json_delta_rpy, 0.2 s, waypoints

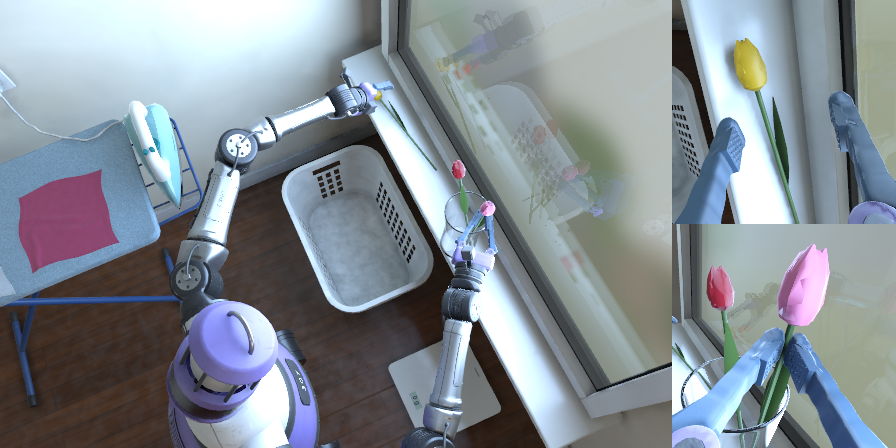R 700 138 285, 65 76 8, 76 -64 -5, 2. L 678 658 75, 64 28 -72, 72 12 69, 74. Camera 275 -249 1578, 8 37 -93, 92 -39 -7

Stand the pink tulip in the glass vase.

{"right": {"position": {"x": 1.5, "y": 0.4, "z": -8.7}, "rotation": {"roll": -0.2, "pitch": 0.0, "yaw": 0.1}, "grip": 0.01}, "left": {"position": {"x": 0.0, "y": -0.4, "z": 0.1}, "rotation": {"roll": 0.1, "pitch": 0.0, "yaw": 0.0}}}
